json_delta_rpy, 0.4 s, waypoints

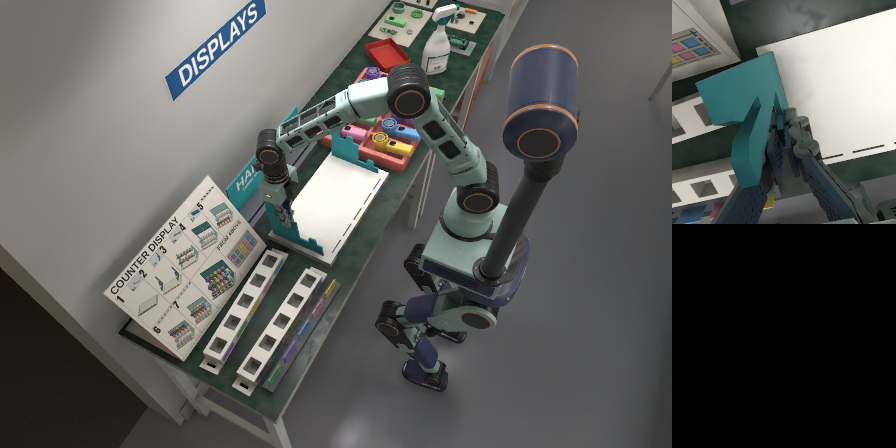R 483 230 122, -8 0 -100, -2 -100 0, 4. Base. Camera -27 914 1266, 27 -52 -81, -89 -46 0

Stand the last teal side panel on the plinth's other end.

{"arm": {"position": {"x": -6.8, "y": -0.4, "z": -9.8}, "rotation": {"roll": -0.4, "pitch": -4.7, "yaw": 0.0}, "grip": 0.00}}
